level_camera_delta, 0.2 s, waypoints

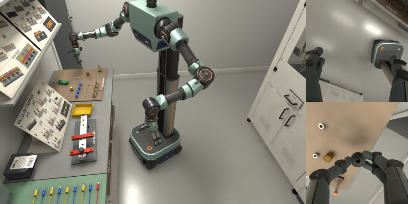R -643 930 1574, -2 100 3, -57 -4 82, 18, tips 0 -18 144, 12 18 146, -12 18 146. L -3 908 725, 0 100 0, -55 0 84, 126, tips 0 75 145, 12 -74 147, -12 -74 147. Base. Camera 1046, 1 66 75, 100 -1 0

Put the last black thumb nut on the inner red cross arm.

R516499499500455499485t500521490i500482493m500483494 L500500500500500500500 B500500500
